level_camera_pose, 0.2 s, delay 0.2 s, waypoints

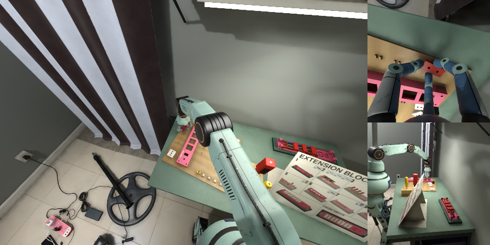R -4 773 538, 0 100 1, 59 0 81, 25, tips 0 -20 147, 18 10 147, -18 10 147. Base. Camera 803, 0 79 61, 100 0 0
R499693384500600501559500581025t500500500i500500500m500500500 B500500500

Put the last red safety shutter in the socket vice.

R524681379500600501559499581010t500503499i494497498m506497498 B500501500
